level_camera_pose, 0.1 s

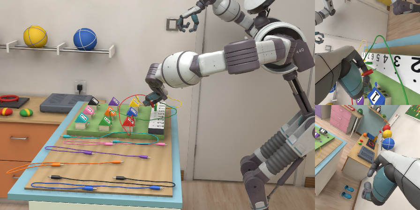R 197 287 2584, 0 100 -1, -99 1 10, 8, tips 24 38 133, 27 78 136, 8 54 93. L -16 569 1932, -51 76 40, -61 1 -79, 0, tips 24 -44 133, 27 -70 135, 9 -56 79. Base. Camera 688, 1 28 96, 100 -5 0
R549572896500600499401501510008t500500500i500500500m500500500 L496642733449576540439501421000t500500500i500500500m500500500 B500500500

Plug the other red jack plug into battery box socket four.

Rt500501499m500500499 L496646733449576540439501421000t501498499i500503499
